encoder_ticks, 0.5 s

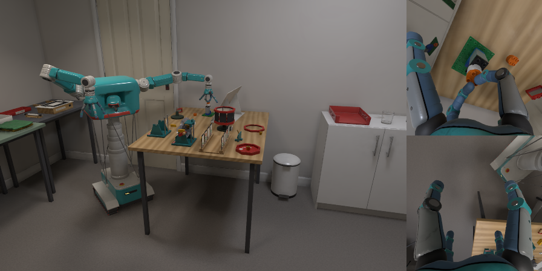R joints 123 69 -110 98 -60 79 134, 475 -278 224, -1 0 -100, 0 100 0, 126, tips 0 -73 123, 72 0 123, 0 72 123, -72 0 123. L joints 46 99 -57 45 -71 86 -112, 317 792 127, 0 0 -100, 32 -95 0, 5, tips 0 9 111, 96 0 109, 0 -9 111, -96 0 108. Torso joints 339. Base. Camera 2324 -721 714, -76 55 -34, 59 81 0
3448,2828,793,3169,1369,2943,3574,126,0,-73,123,72,0,123,0,72,123,-72,0,123,2570,3170,1402,2555,1242,3030,777,5,0,9,111,96,0,109,0,-9,111,-96,0,108,339,0,0,2048

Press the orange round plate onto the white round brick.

3449,2824,793,3166,1370,2944,3575,126,0,-73,123,72,0,123,0,72,123,-72,0,123,2542,3150,1397,2545,1257,2999,770,6,0,10,111,96,0,108,0,-9,111,-96,0,109,339,0,0,2048
